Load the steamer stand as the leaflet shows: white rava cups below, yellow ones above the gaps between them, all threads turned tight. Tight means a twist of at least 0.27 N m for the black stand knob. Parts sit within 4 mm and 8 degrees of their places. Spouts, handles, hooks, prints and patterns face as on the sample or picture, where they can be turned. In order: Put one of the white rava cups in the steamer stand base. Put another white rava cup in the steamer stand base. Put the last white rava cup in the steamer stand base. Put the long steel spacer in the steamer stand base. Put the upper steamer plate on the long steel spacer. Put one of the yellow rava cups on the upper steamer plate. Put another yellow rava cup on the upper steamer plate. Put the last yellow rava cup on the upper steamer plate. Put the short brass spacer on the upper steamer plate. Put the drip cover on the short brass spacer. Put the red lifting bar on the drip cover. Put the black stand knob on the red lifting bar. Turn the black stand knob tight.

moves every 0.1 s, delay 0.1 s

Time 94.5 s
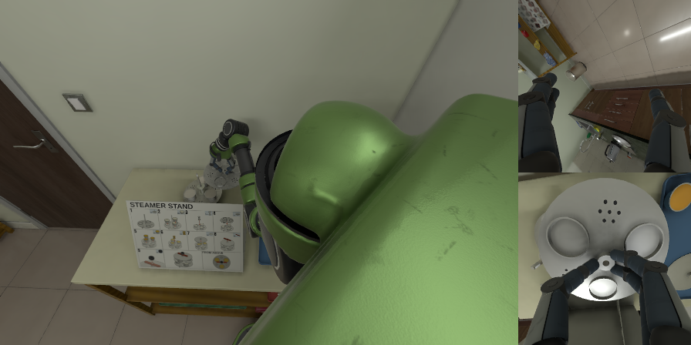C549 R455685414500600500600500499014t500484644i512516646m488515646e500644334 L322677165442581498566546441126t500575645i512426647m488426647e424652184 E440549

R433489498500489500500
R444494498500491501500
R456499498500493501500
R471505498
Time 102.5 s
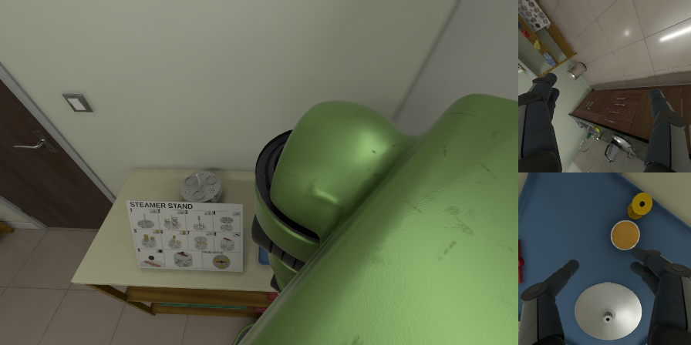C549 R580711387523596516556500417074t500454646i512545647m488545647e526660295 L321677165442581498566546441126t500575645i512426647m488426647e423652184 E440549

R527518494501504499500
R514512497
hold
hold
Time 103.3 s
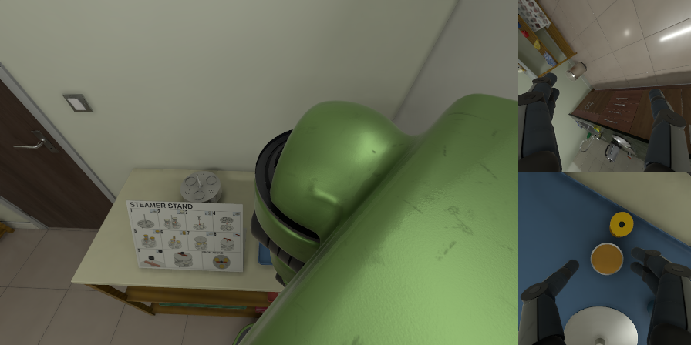C549 R589716385525596516552500415074t500454646i512545647m488545647e528660296 L321677165442581498566546441126t500575645i512426647m488426647e423652184 E440549

hold
hold
R501500500
hold
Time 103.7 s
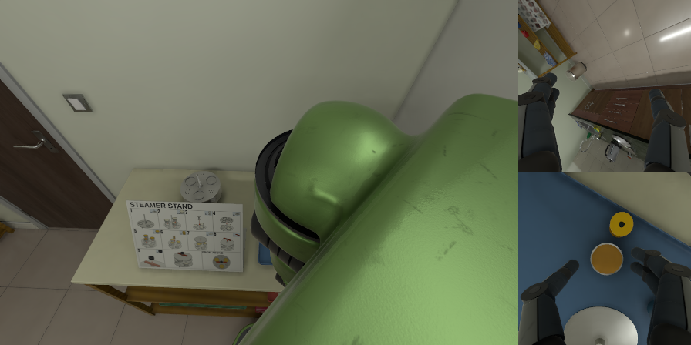C549 R589717385525596516553500415074t500454646i512545647m488545647e528660296 L321677165442581498566546441126t500575645i512426647m488426647e423652184 E440549

hold
R500507499t500504500i500496500m500496500
R499514498t500505500i500495500m500495500
R499520498i500495500m500495500
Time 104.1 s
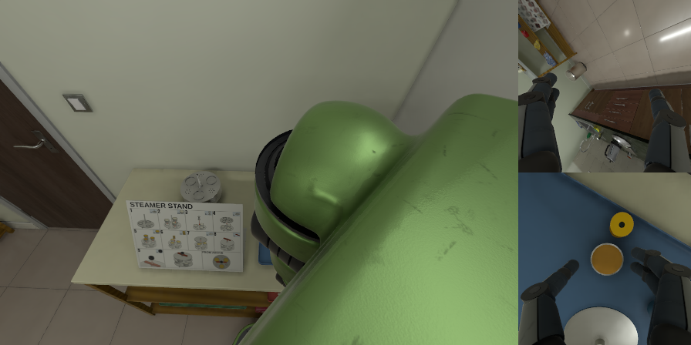C549 R589717385525596516553500415071t500455646i512543647m488543647e528660296 L321677165442581498566546441126t500575645i512426647m488426647e423652184 E440549

R499523499t500505500i500495500m500495500
R500520499t500505500i500495500m500495500
R501516499t500505500i500495500m500495500
R501510499t500505500i500495500m500495500
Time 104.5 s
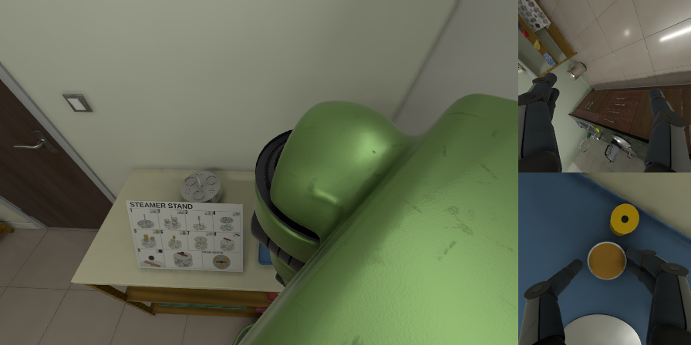C549 R589723385525596515553500415061t500461646i512538647m488538647e528660296 L321677165442581498566546441126t500575645i512426647m488426647e423652184 E440549

Rt500505500i500501500m500495500
Rt500505500i500502500m500495500
Rt500505500m500495500
Rt500501500i500499500m500499500
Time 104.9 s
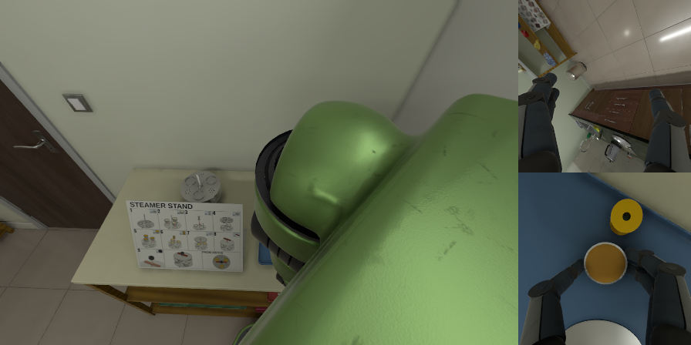C549 R589726385525596516553500415052t500466646i512537647m488533647e529660297 L321677165442581498566546441126t500575645i512426647m488426647e423652184 E440549

Rt500505498i500495499m500496499
Rt500509498i500492499m500493499
Rt500511497i500491499m500491498
Rm500491498
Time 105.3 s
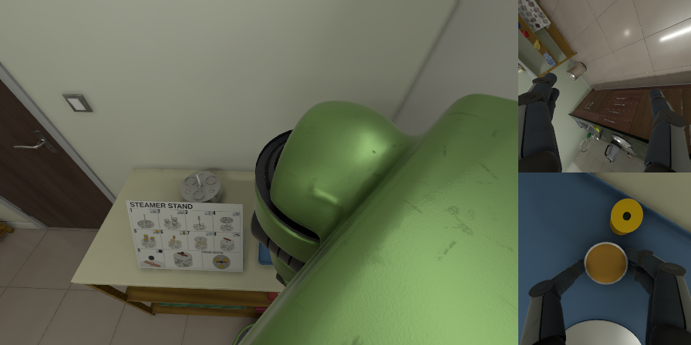C549 R589726385525596515553500415048t500468645i512535646m488532647e529660297 L321677165442581498566546441126t500575645i512426647m488426647e423652184 E440549

Rt500511498i500492499m500490498
hold
hold
hold
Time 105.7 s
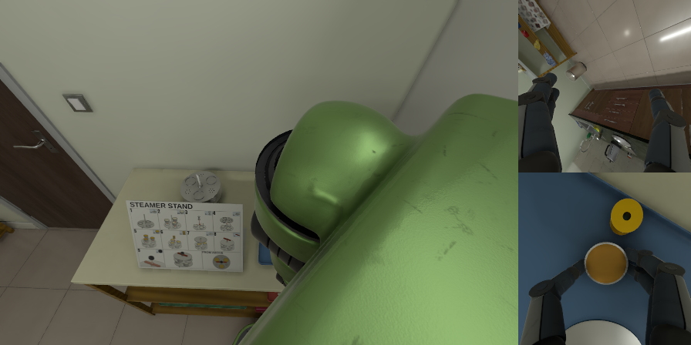C549 R589726385525596515553500415048t500468645i512534646m488532646e529660297 L321677165442581498566546441126t500575645i512426647m488426647e423652184 E440549

R501499500
hold
hold
R501493499
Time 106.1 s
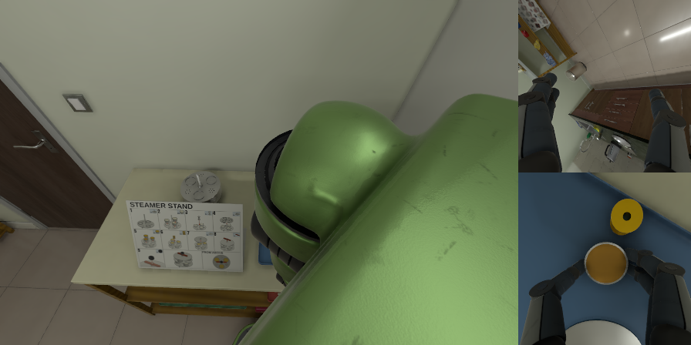C549 R589726385525596515553500415048t500468645i512534646m488532646e529660297 L321677165442581498566546441126t500575645i512426647m488426647e423652184 E440549

R499486500
R490478502500498500500
R477473504500496500500
R460471507500493500500
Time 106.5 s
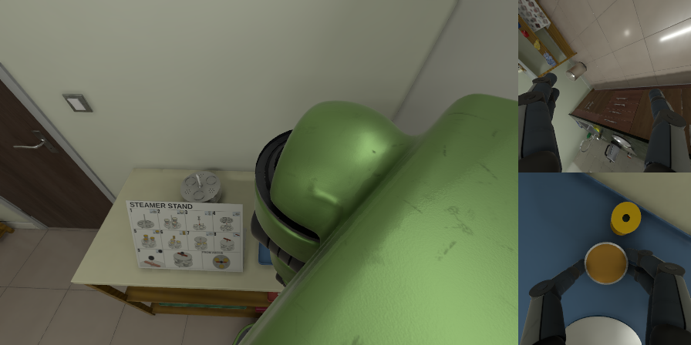C549 R588722385525596516553500415048t500468645i512534646m488532646e527660296 L321677165442581498566546441126t500575645i512426647m488426647e423652184 E440549

R447472510500490500500
R438473512500487500500
R433476513500486500500
R431477513500484500500
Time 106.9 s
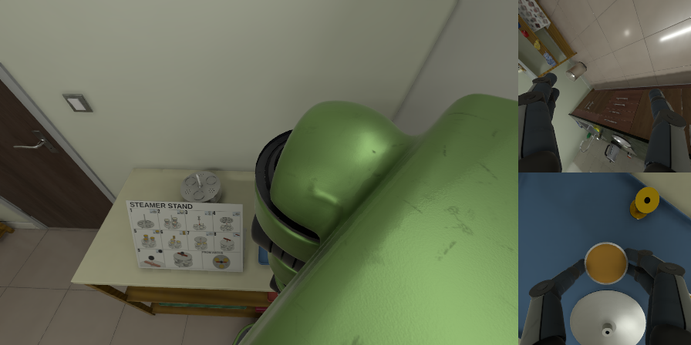C549 R574714388524596518560500420048t500469645i512534646m488532646e523661292 L321677165442581498566546441126t500575645i512426647m488426647e423652184 E440549

R431479513500483501500
R431479513500482501500
R431480513500481501500
R430479514500480501500
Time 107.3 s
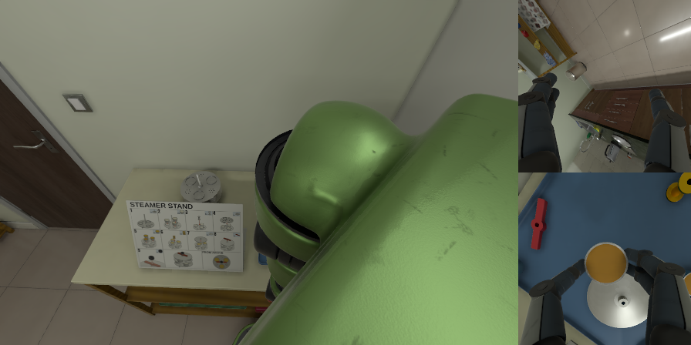C549 R549707393520596522575499434048t500469645i512534646m488532646e520661289 L321677165442581498566546441126t500575645i512426647m488426647e423652184 E440549

R430480514500480501500
R430479514500479501500
R430479514500479501500
R430479514500478501500
